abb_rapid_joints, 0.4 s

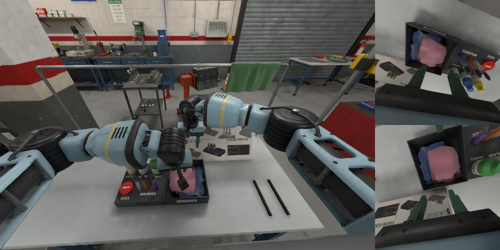R joints 96 10 -95 67 -86 87 -122, 513 -42 1006, -8 -1 -100, 2 100 -1, 53. L joints 89 19 -90 115 67 -93 100, 380 25 1011, 26 1 -97, -8 100 -1, 53. Torso joints 517. Base. Camera 98 -5 1454, 79 -4 -62, -5 -100 0
T_ROB_R: MoveAbsJ [95.6,10.0,-95.2,67.1,-86.1,86.9,-121.9], vmax, fine, tool0;
T_ROB_R: g_MoveTo 53.1;
T_ROB_L: MoveAbsJ [89.3,18.9,-89.8,114.5,67.0,-92.9,99.7], vmax, fine, tool0;
T_ROB_L: g_MoveTo 53.1;
Set_torso [516.8];
Set_base [0.0,0.0,0.0];

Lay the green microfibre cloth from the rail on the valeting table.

T_ROB_R: MoveAbsJ [103.2,17.2,-94.7,71.7,-84.4,89.6,-114.5], vmax, fine, tool0;
T_ROB_R: g_MoveTo 48.1;
T_ROB_L: MoveAbsJ [95.4,21.2,-83.6,114.7,74.5,-100.8,105.8], vmax, fine, tool0;
T_ROB_L: g_MoveTo 48.1;
